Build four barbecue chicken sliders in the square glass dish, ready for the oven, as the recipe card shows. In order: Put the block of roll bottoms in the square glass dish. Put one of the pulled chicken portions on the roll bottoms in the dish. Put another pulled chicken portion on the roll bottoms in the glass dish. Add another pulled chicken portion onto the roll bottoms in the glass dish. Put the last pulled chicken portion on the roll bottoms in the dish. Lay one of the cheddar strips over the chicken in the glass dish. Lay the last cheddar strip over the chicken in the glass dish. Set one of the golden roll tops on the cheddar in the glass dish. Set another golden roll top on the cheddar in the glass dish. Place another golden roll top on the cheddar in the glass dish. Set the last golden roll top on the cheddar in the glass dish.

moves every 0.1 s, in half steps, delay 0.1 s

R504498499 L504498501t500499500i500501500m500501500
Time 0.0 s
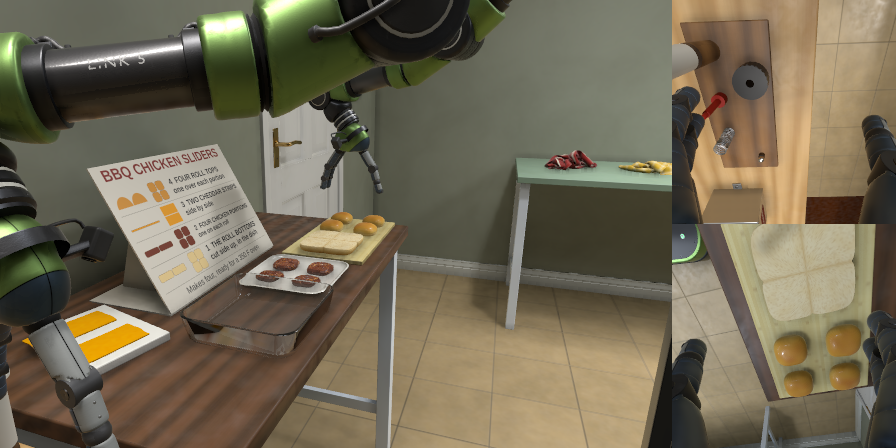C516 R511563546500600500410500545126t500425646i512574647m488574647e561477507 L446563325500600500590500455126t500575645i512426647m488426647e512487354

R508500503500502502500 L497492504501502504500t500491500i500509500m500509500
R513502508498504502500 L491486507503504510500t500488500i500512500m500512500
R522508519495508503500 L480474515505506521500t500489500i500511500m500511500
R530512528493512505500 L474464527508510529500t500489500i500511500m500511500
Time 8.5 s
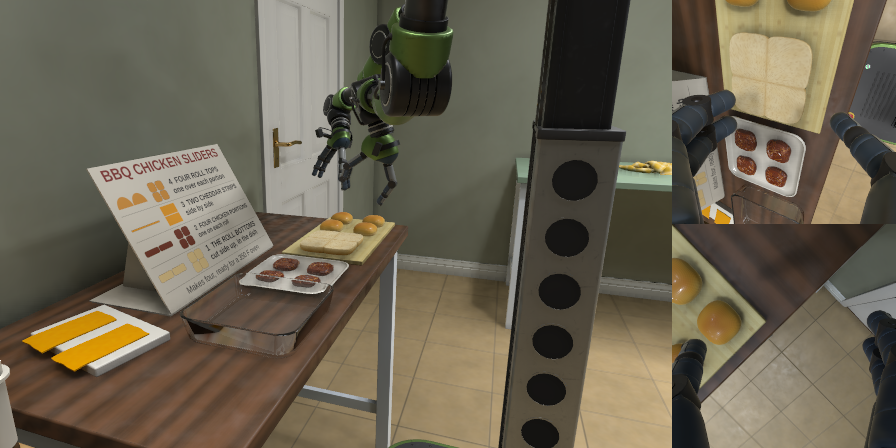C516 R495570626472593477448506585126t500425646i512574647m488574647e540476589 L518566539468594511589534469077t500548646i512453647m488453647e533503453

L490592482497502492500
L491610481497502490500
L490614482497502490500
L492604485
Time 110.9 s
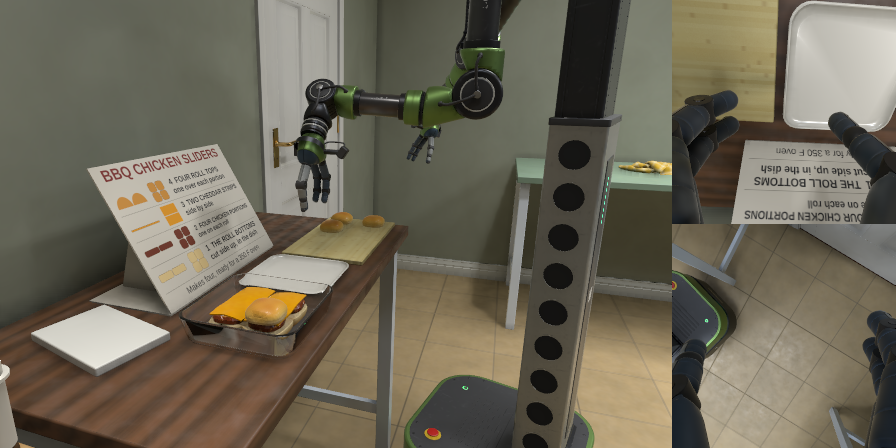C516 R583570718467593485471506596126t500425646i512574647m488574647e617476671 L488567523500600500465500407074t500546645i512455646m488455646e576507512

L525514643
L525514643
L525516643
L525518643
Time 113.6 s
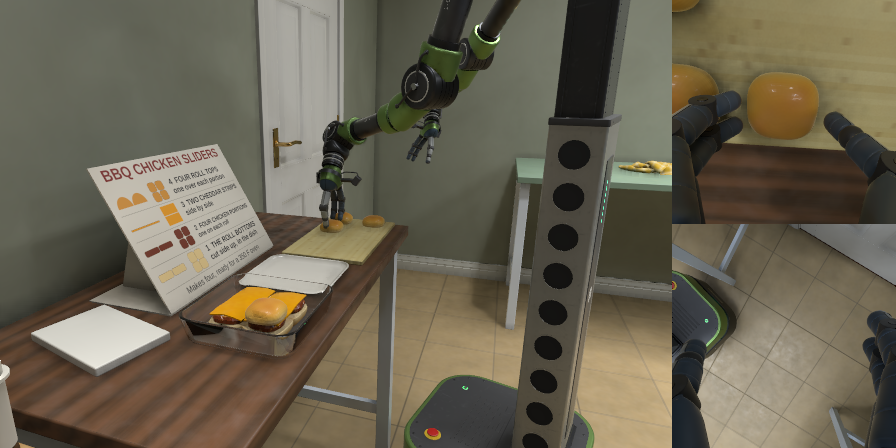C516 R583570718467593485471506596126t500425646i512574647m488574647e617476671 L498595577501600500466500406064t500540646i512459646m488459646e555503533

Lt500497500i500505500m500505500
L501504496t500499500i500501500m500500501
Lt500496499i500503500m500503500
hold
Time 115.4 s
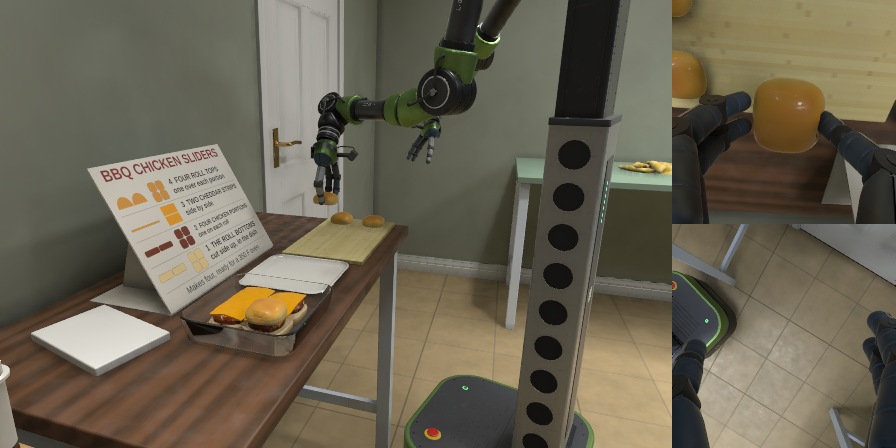C516 R583570718467593484471506596126t500425646i512574647m488574647e617476671 L493574563500600501466500406051t500534645i512466647m488466646e563506522

L461482359t500500501
L461484359
L461486359
L461490359t500499500
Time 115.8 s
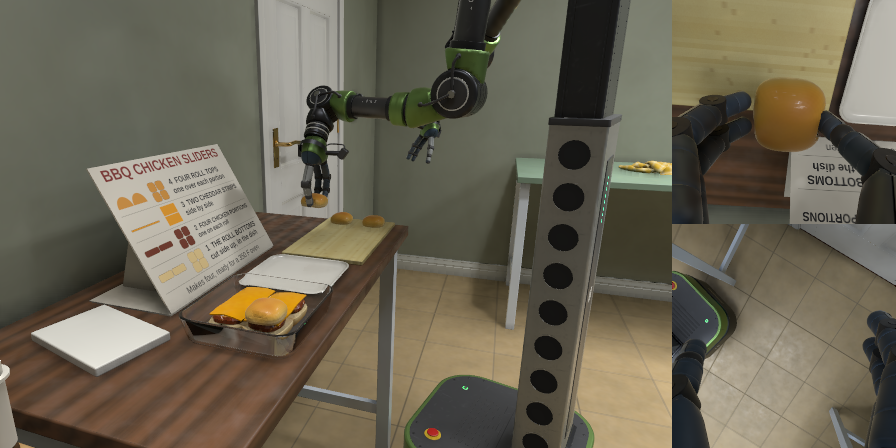C516 R583570718467593484471506596126t500425646i512574647m488574647e617476671 L487570541500600501466501406052t500534646i512466647m488466646e568507515

L461492359
L461494359498502502500
L461494359
L459496359
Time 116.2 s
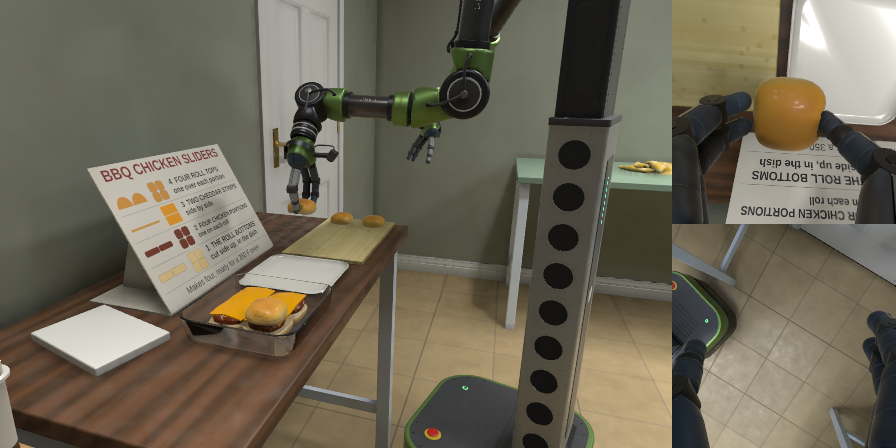C516 R583570718467593485471506596126t500425646i512574647m488574647e617476671 L481569519500600501466501406052t500534646i512466647m488466646e570507513

L459498359
L459500359
L459502359
L459504359
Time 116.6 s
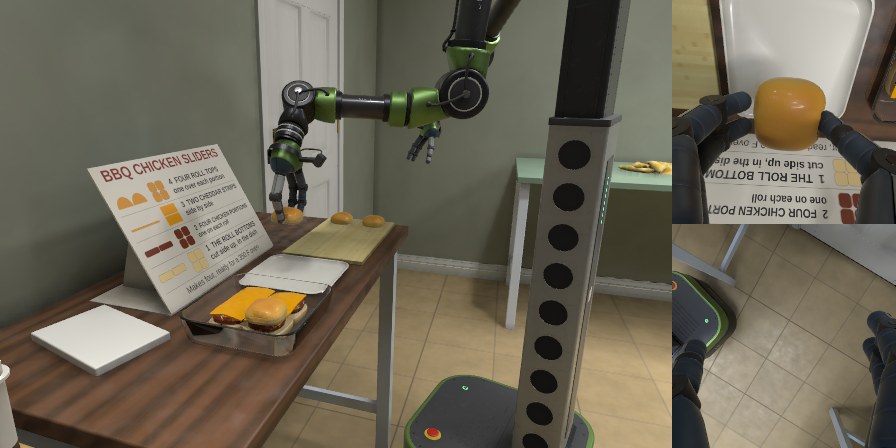C516 R583570718467593485471506596126t500425646i512574647m488574647e617476671 L474568497500600501465500406052t500534646i512466647m488466646e566507512

L459504359
L459506359
L459506359
L459508359
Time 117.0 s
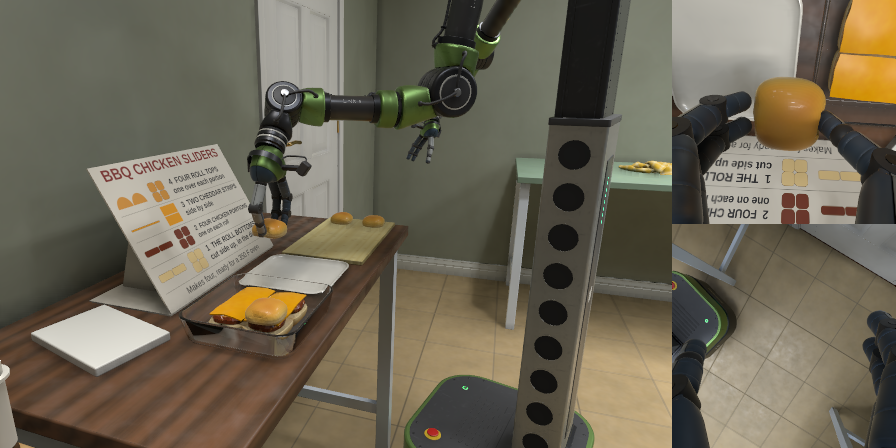C516 R583570718467593485471506596126t500425646i512574647m488574647e617476671 L468569474500600500465500406051t500534646i512466647m488466646e558506509

L461508361
L462510366
L465510374
L471508391
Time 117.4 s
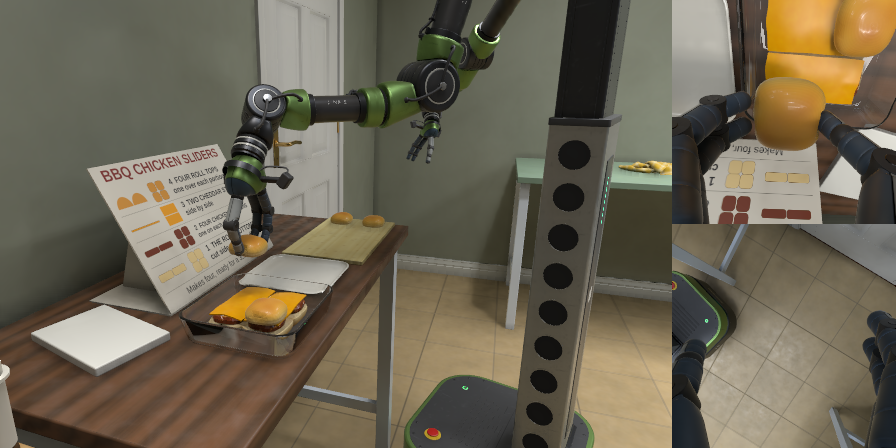C516 R583570718467593485471506596126t500425646i512574647m488574647e617476671 L461571452500600500465500406051t500534646i512466647m488466646e546503501

L477506416
L486504443
hold
hold
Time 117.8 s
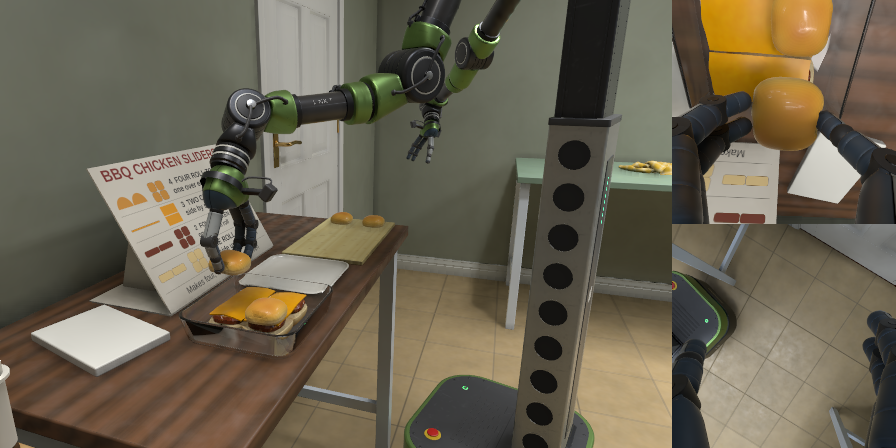C516 R583570718467593485471505596126t500425646i512574647m488574647e617476671 L456572437500600500465500406051t500534646i512466647m488466646e537498493

hold
hold
hold
hold
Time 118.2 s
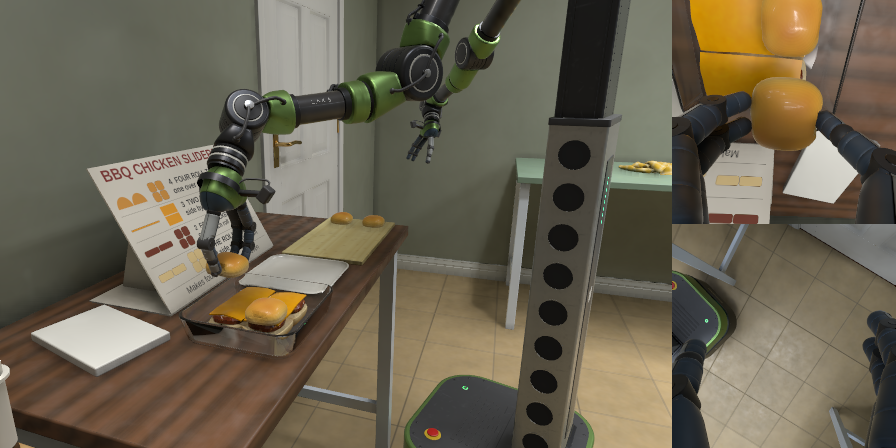C516 R583570718467593485471506596126t500425646i512574647m488574647e617476671 L456572436500600500465500406051t500534646i512466647m488466646e537497492

hold
hold
L502498500
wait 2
L502514500500502500500
L502532500
L502558500500502498500
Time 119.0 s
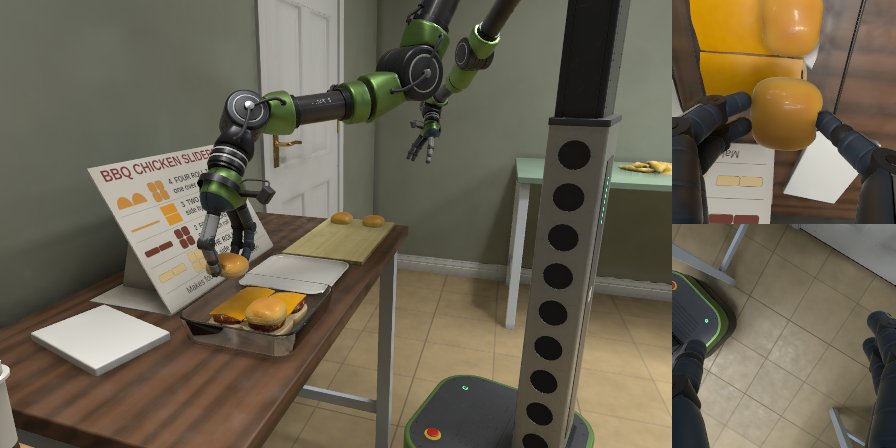C516 R583570718467593485471506596126t500425646i512574647m488574647e617476671 L456573436500600500465500406051t500534646i512466647m488466646e537497492

L502572500
L502574500
L502568500
L502554498
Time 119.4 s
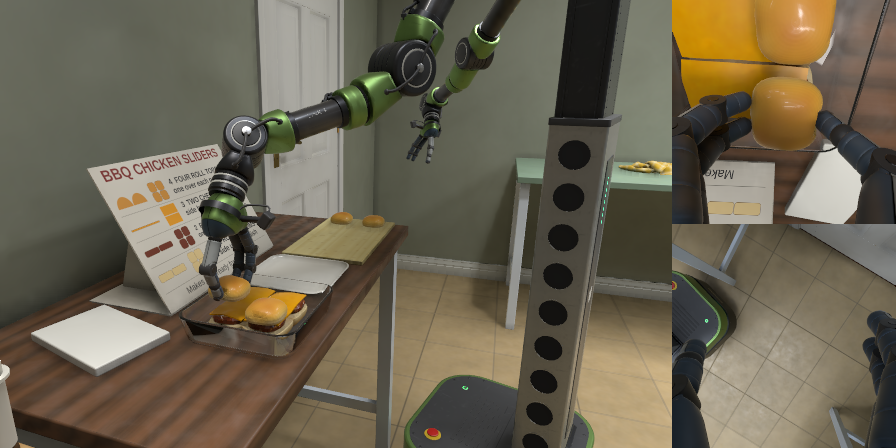C516 R583570718467593485471506596126t500425646i512574647m488574647e617476671 L456584436501600500464500407051t500534646i512466647m488466646e533495490

L502540498
L502524498t500501500i500499500m500499500
Lt500505500i500496500m500496500
Lt500507500i500494500m500494500
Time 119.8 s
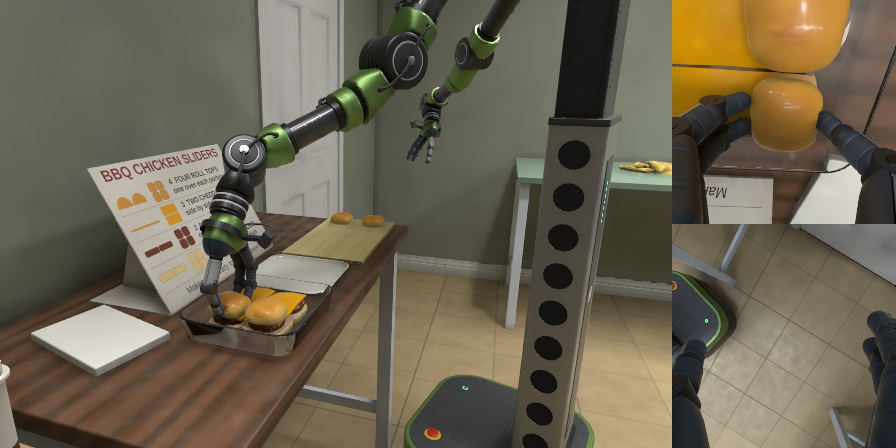C516 R583570718467593485471506596126t500425646i512574647m488574647e617476671 L456591436501600500464500407053t500535646i512465647m488465646e528492488

Lt500507499i500495500m500494500
Lt500504500
Lm500498500
hold
hold
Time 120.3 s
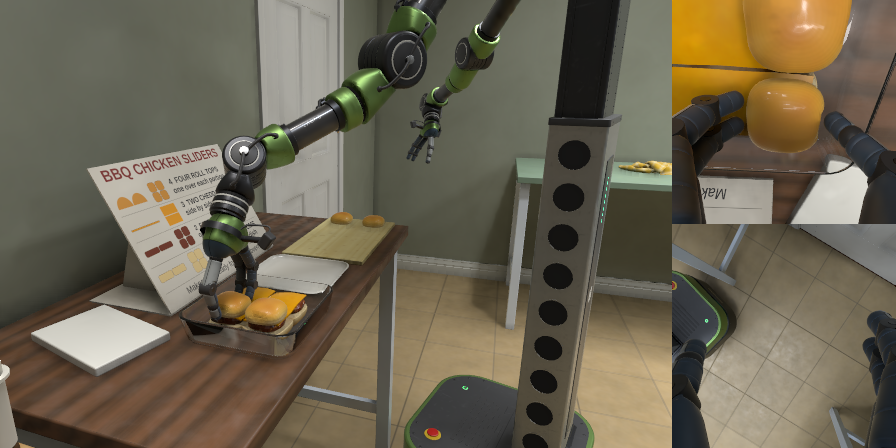C516 R583570718467593485471506596126t500425646i512574647m488574647e617476671 L456591436500600500464500407066t500542646i512460647m488459646e528492488

hold
L502482500
L502462500
L504436501
L505416505
L515404524502506502500
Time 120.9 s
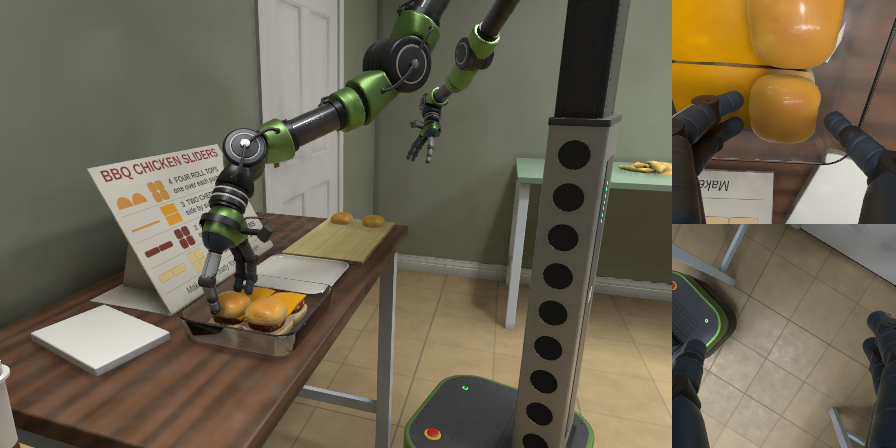C516 R583570718467593485471505596126t500425646i512574647m488574647e617476671 L456587436500600500464500407066t500542646i512460647m488459646e531494489

L523400550502514500500t500504500i500495500m500496500
L537420584502524500500
L545444609500532500500
L553470627500536500500m500498500
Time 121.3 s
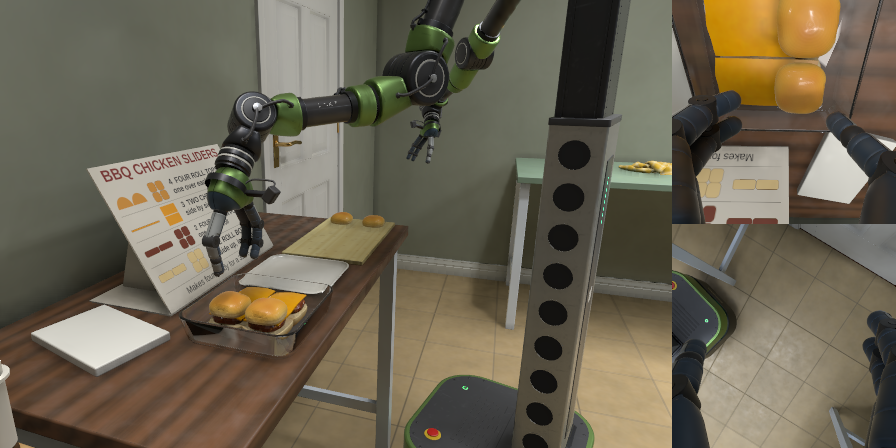C516 R583570718467593485471505596126t500425646i512574647m488574647e617476671 L459571442500600500459500409071t500545646i512457647m488457646e542500496

L556482631500538500500
L558488631500538498500
L558492631502538498500
L558494631502538500500
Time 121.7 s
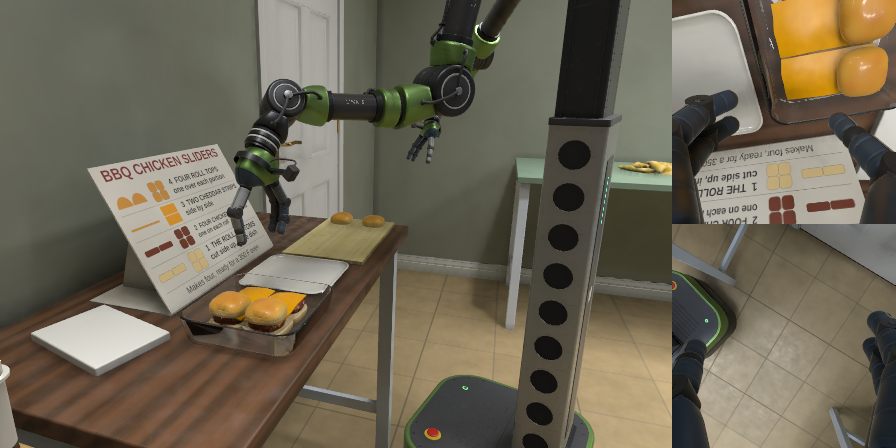C516 R583570718467593485471506596126t500425646i512574647m488574647e617476671 L467567463500600499441499419074t500546646i512455647m488455646e558506507

L558496631502538500500
L560496632502538500500
L561498630502540500500
L561500628502538498500
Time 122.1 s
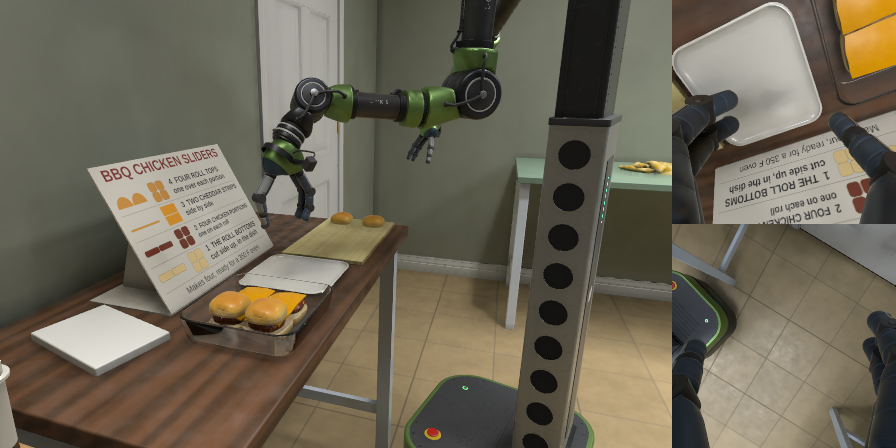C516 R583570718467593485471506596126t500425646i512574647m488574647e617476671 L476566484500600499425499433074t500546646i512455647m488455646e574507513

L561500628502538498500
L561502628502538500500
L563504628502538500500
L563506628502538500500
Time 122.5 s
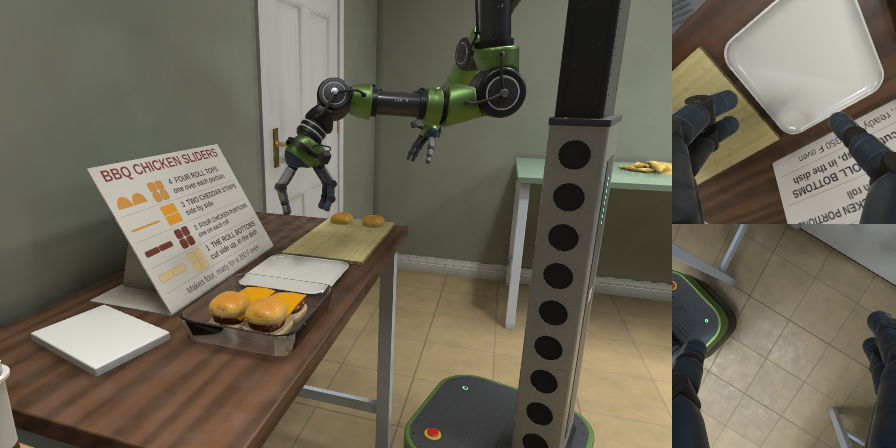C516 R583570718467593485471506596126t500425646i512574647m488574647e617476671 L486566506500600499413500451074t500546646i512455647m488455646e587506512

L565506628502538500500
L565506628502540500500
L565508628502540498500
L565510626502538498500
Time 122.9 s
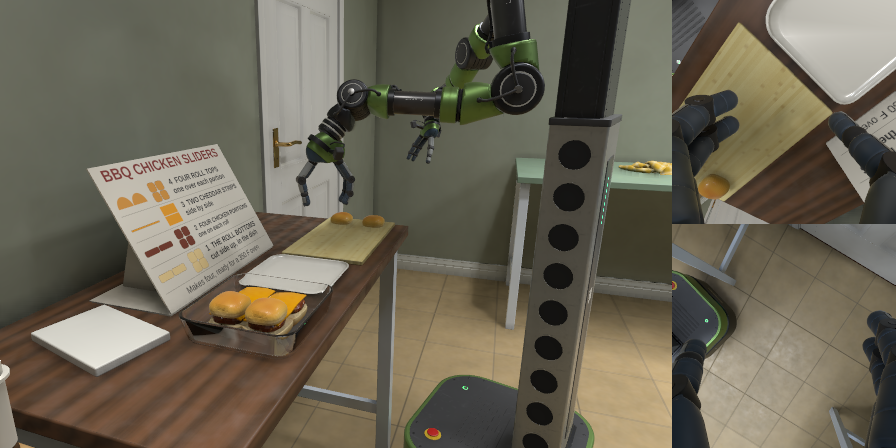C516 R583570718467593485471506596126t500425646i512574647m488574647e617476671 L496567527499600499404499471074t500546646i512455647m488455646e595504505

L565510626502538498500
L565512626502538498500
L567512626504538499500
L567514626504538499500
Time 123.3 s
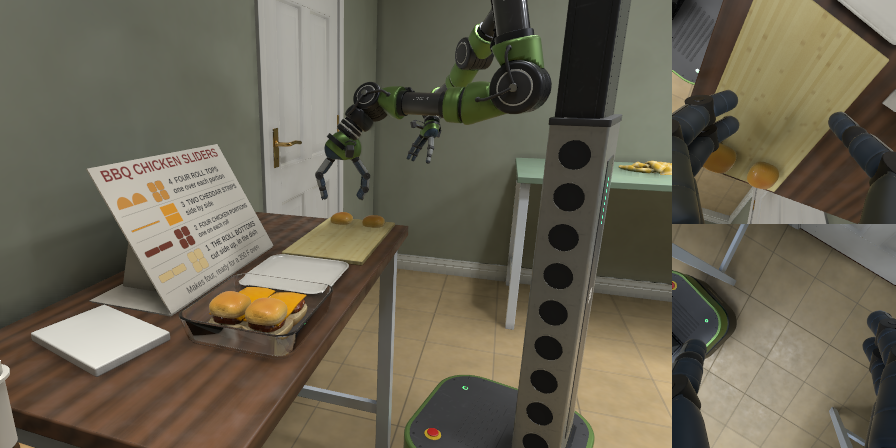C516 R583570718467593485471506596126t500425646i512574647m488574647e617476671 L506568547499600499400499492074t500546646i512455647m488455646e593504498

L569516627502538498500
L569516627502538498500
L567516624502538498500
L564516620502536498500
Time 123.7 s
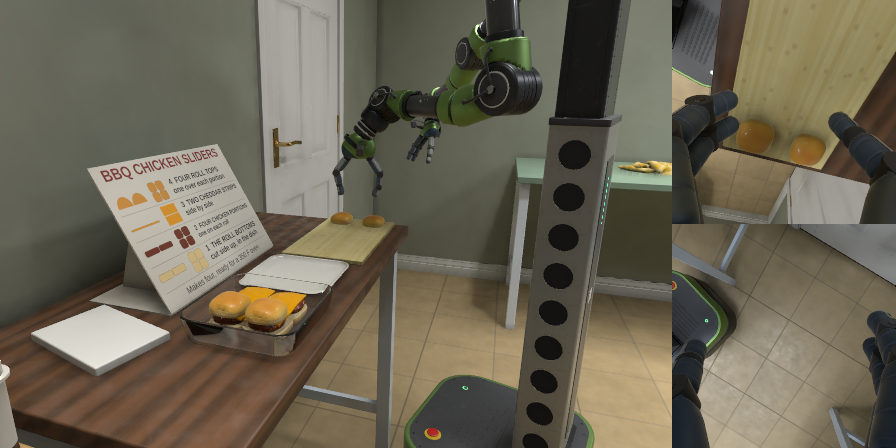C516 R583570718467593485471506596126t500425646i512574647m488574647e617476671 L517570568499600499401500513074t500546646i512455647m488455646e585505496

L560516609502532498500
L550514588502526498500
L538510564502520498500
L521504537
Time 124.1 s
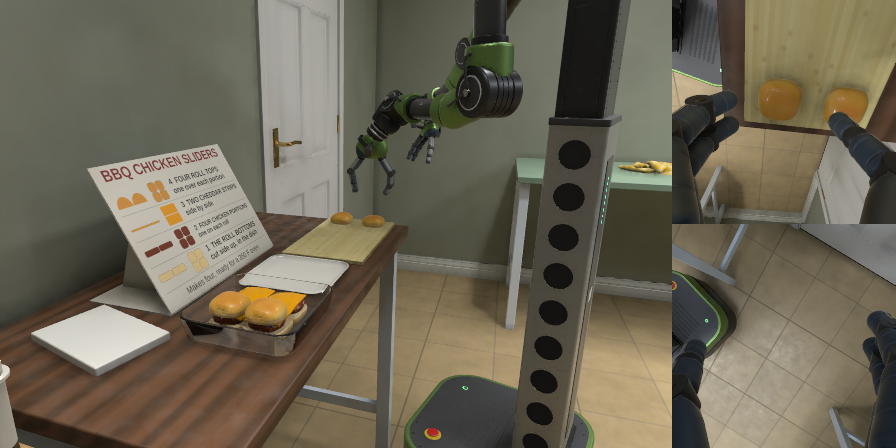C516 R583570718467593485471506596126t500425646i512574647m488574647e617476671 L527573586500600499405500531074t500546646i512455647m488455646e578507502

L510502516
hold
hold
hold
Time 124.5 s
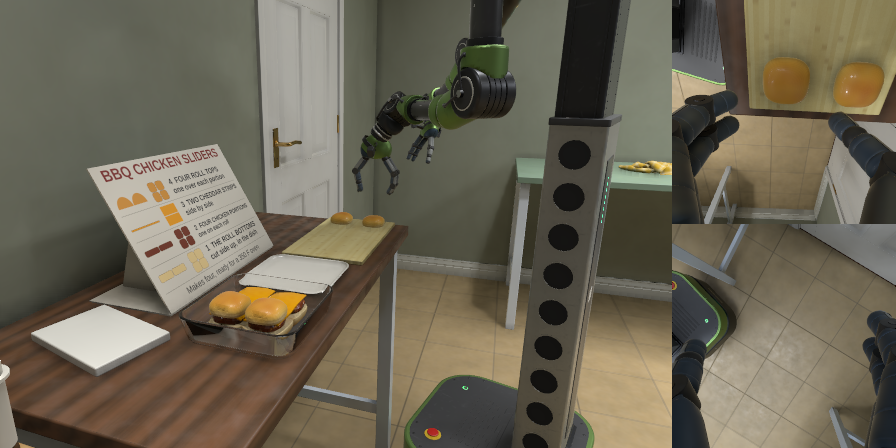C516 R583570718467593485471506596126t500425646i512574647m488574647e617476671 L529574591500600500407500536074t500546646i512455647m488455646e577507504

hold
hold
hold
L499500496
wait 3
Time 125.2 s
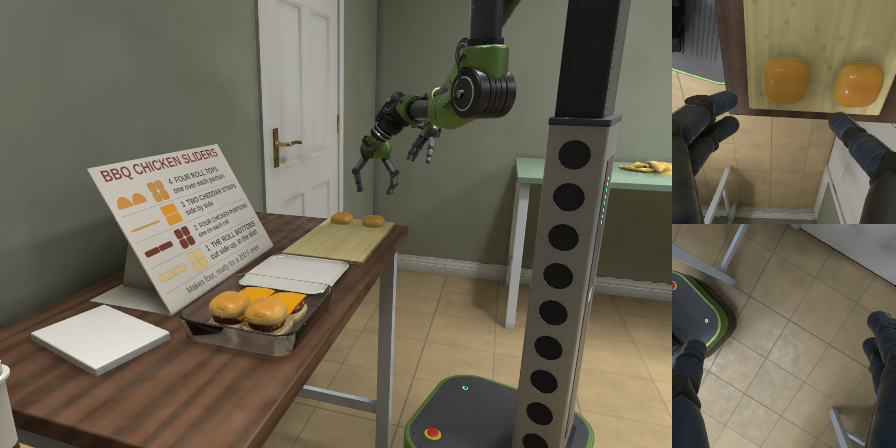C516 R583570718467593485471506596126t500425646i512574647m488574647e617476671 L529574591500600500407500536074t500546646i512455647m488455646e577507504

hold
L500516498
L501536496
L499566496500498502500
L499588496
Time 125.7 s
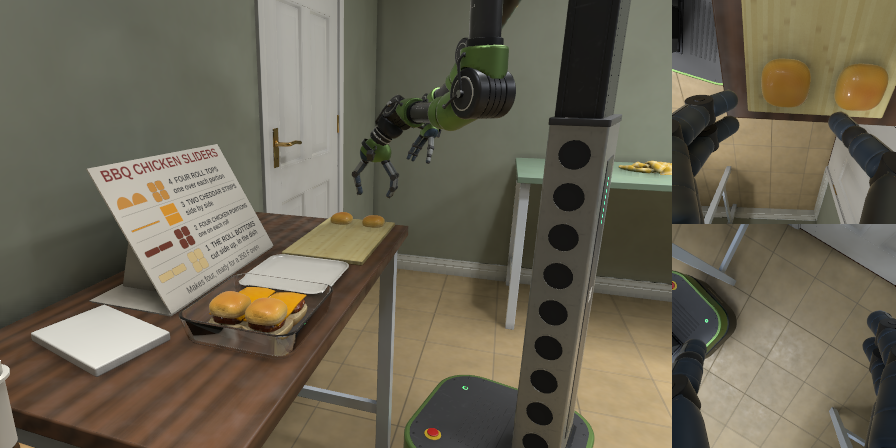C516 R583570718467593485471506596126t500425646i512574647m488574647e617476671 L529577590500600500407500536074t500546646i512455647m488455646e577507504

L499596496
L499592496t500496500i500504500m500504500
L498574498t500490500i500510500m500505500
L501556496i500505500m500505500
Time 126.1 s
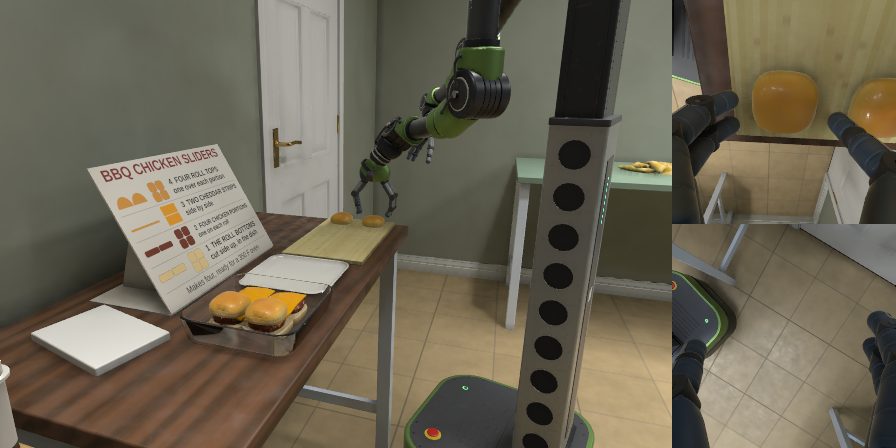C516 R583570718467593485471506596126t500425646i512574647m488574647e617476671 L529592590500600500406500535070t500544646i512457647m488457646e575507508

L500532498t500495500i500505500m500505500
Lt500497500i500504500m500505500
Lm500505500
Lt500495499m500502500
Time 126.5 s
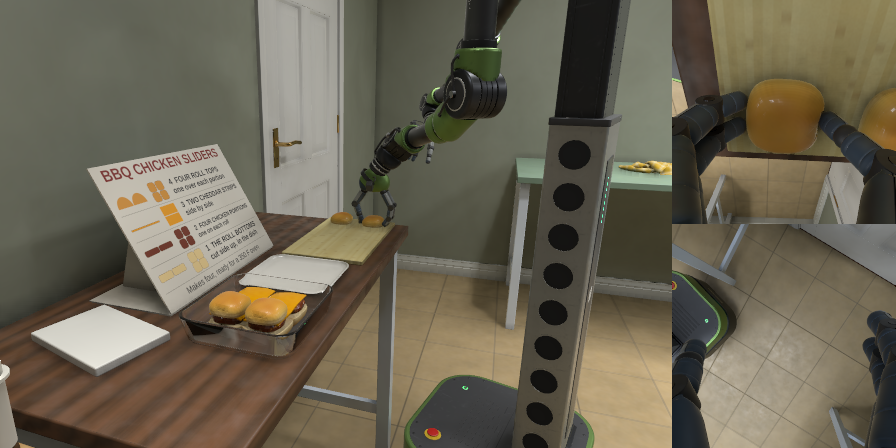C516 R583570718467593485471506596126t500425646i512574647m488574647e617476671 L529598590499600500406500535057t500537646i512463647m488463646e574507510

Lt500495499i500502500m500502500
Lt500495499i500503500
Lm500502500
Lt500498500
L503490496
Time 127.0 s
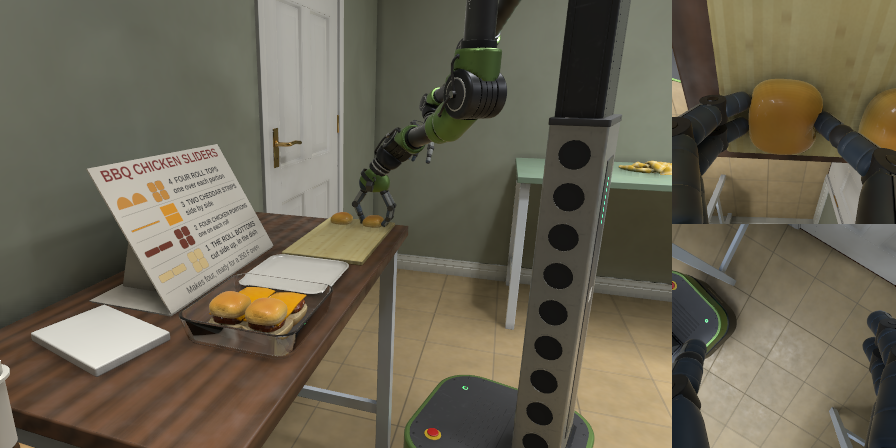C516 R583570718467593485471506596126t500425646i512574647m488574647e617476671 L529598590499600500406499535051t500533645i512466647m488464647e574507510

L503472496500498498500
L501446494t500499500
L497416492500496498500
L487398478500492500500i500501500
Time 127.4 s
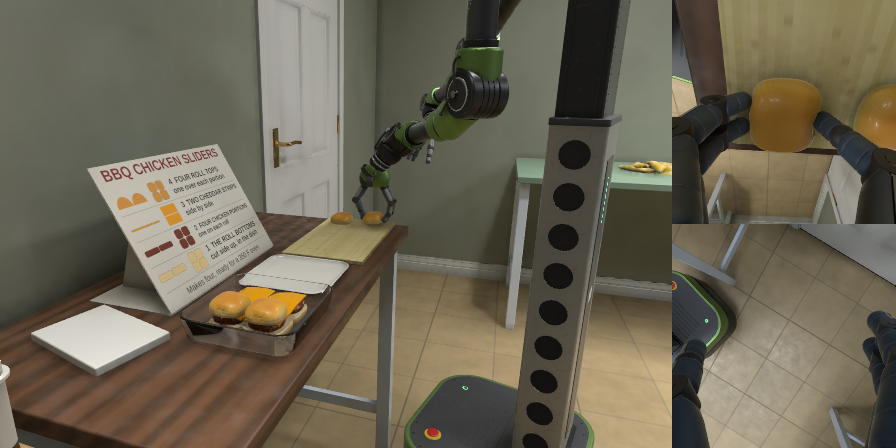C516 R583570718467593485471506596126t500425646i512574647m488574647e617476671 L529593590500600500406500534051t500533645i512466647m488465647e575507509

L472392454500484500500
L456404427500476500500
L441430401500466500500
L433452386500460500500
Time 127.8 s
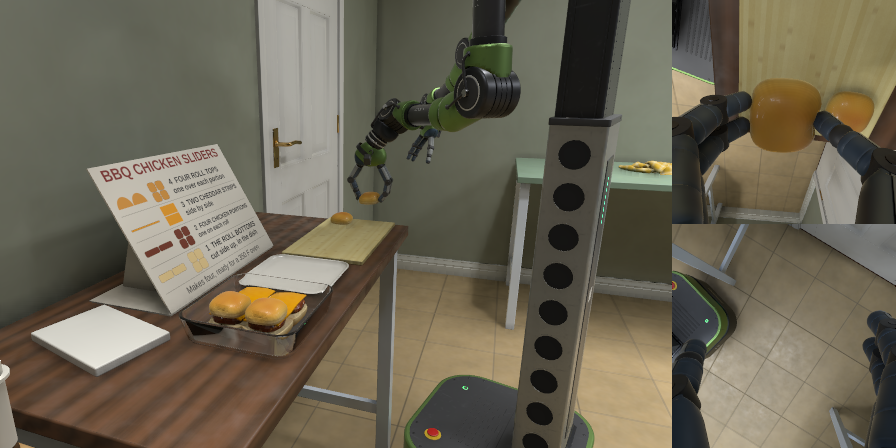C516 R583570718467593484471506596126t500425646i512574647m488574647e617476671 L524576583500600500403500526051t500533645i512466647m488465647e578507502

L429470375500458500500
L429478371500456500500
L432484367498456500500
L436486366498454502500
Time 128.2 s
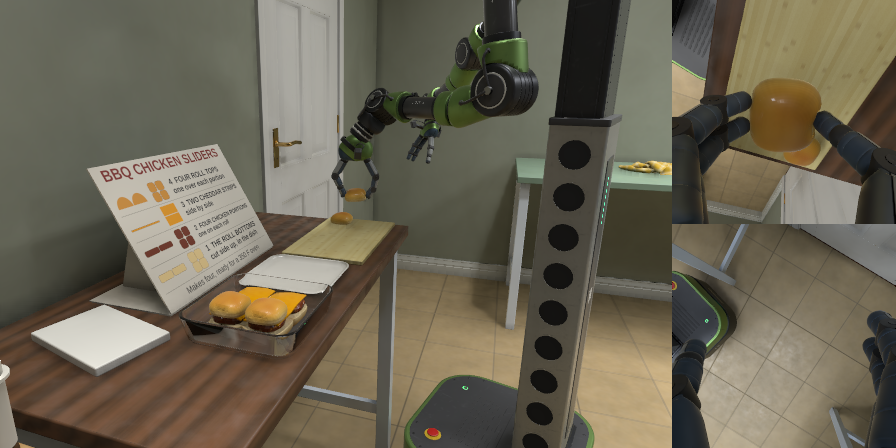C516 R583570718467593484471506596126t500425646i512574647m488574647e617476671 L513571563501600501400501503050t500533645i512466647m488465647e585505498

L438490364498456502500
L440492362498456502500
L443494359498456502500
L447494357498456502500
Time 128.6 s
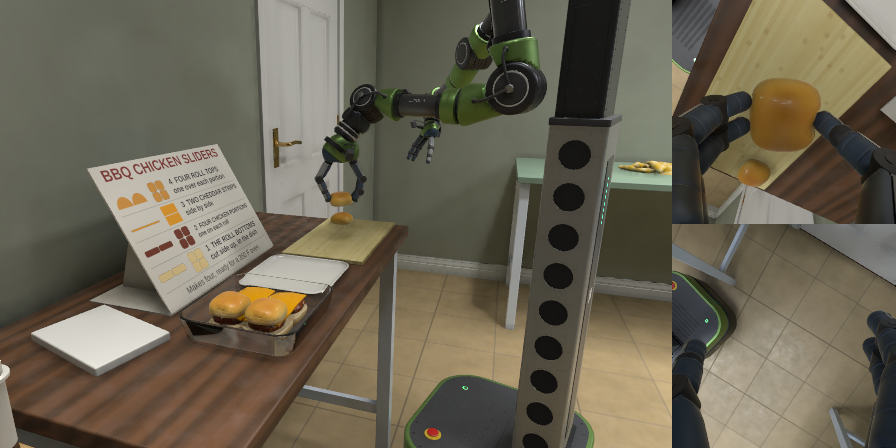C516 R583570718467593485471506596126t500425646i512574647m488574647e617476671 L503569542501600501402501478050t500533645i512466647m488465647e592504500

L451496358498456502500
L453498356498456500500
L456500354498456500500
L458502355498456500500
